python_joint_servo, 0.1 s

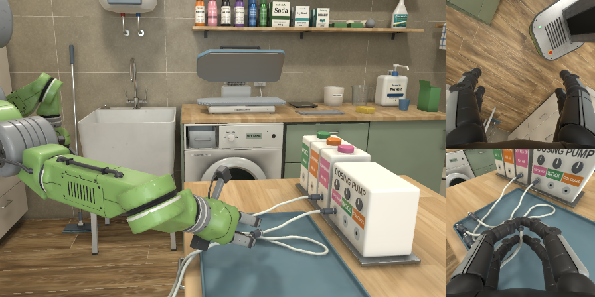R joints 101 -15 73 32 90 -97 33, 206 -691 68, 82 -31 -48, -36 -93 0, 0, tips 18 -4 148, 18 6 148, -18 9 149, -18 -9 149. L joints -40 -8 45 80 107 163 116, 385 -57 35, 0 0 -100, -86 51 0, 126, tips 18 74 147, 18 -74 147, -18 -74 147, -18 74 147. Torso joints 748. Base. Camera -430 -879 400, 91 34 -26, 35 -94 1
right.servo_j([1.762, -0.266, 1.266, 0.555, 1.576, -1.693, 0.585])
right.gripper.move(0.000)
right.move_thumb(0.018, -0.004, 0.148)
right.move_index(0.018, 0.006, 0.148)
right.move_middle(-0.018, 0.009, 0.149)
right.move_ring(-0.018, -0.009, 0.149)
left.servo_j([-0.693, -0.132, 0.791, 1.398, 1.867, 2.840, 2.018])
left.gripper.move(0.126)
left.move_thumb(0.018, 0.074, 0.147)
left.move_index(0.018, -0.074, 0.147)
left.move_middle(-0.018, -0.074, 0.147)
left.move_ring(-0.018, 0.074, 0.147)
torso.move(0.748)
base.move(0.000, 0.000, 0.000)

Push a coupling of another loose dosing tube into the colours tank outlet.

right.servo_j([1.741, -0.351, 1.281, 0.635, 1.485, -1.475, 0.591])
right.move_thumb(0.018, 0.008, 0.141)
right.move_index(0.018, -0.013, 0.139)
right.move_middle(-0.018, -0.010, 0.139)
right.move_ring(-0.018, 0.013, 0.139)
